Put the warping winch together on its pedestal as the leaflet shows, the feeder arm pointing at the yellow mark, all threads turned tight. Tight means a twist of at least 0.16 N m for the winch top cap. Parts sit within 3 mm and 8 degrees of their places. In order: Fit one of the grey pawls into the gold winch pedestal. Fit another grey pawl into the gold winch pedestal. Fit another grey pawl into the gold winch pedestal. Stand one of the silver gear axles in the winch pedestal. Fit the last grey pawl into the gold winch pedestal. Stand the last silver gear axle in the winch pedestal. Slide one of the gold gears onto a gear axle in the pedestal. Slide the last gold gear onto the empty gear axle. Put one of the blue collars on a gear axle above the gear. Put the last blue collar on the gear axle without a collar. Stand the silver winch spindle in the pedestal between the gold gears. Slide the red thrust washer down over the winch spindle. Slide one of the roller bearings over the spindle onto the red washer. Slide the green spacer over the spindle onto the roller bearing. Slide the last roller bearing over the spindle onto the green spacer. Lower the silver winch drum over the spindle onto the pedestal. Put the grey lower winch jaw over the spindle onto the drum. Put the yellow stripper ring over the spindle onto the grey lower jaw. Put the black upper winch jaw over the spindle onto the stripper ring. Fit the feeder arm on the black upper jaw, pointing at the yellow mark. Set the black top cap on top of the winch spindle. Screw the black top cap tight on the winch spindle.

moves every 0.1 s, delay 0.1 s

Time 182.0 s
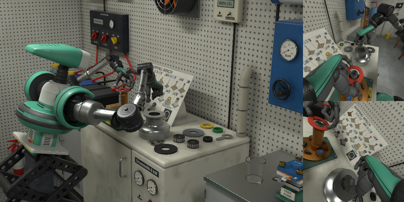C517 R502656754500600500542500591017t517524606i517570607m506543574r490540566l478539559e480643657 L464651796486580442403502526035t516486612i515416618m507455564r490457557l478458552e381660855

L500505500
L500506500e497500501
L500506500
L500505499
L499505499
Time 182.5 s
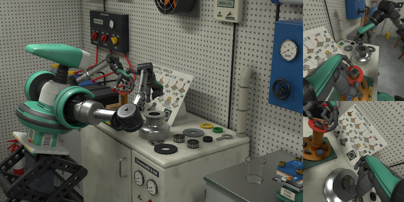C517 R502656754500600500542500591017t517524606i517570607m506543574r490540566l478539559e480643657 L464654796487580442403503526035t515486612i515416618m507455564r490457557l478458552e379661856

L500505500
L500504501
hold
L499501500
hold
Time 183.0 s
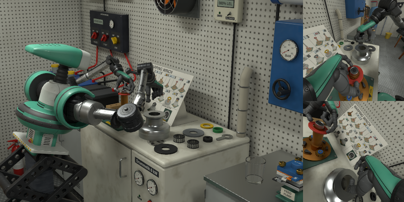C517 R502656754500600500542500591017t517524606i517570607m506543574r490540566l478539559e480643657 L464656796487580442403503526035t515486612i515416618m507455564r490457557l478458552e379662856

hold
L500506500
L500514500
L500522500
L500526500
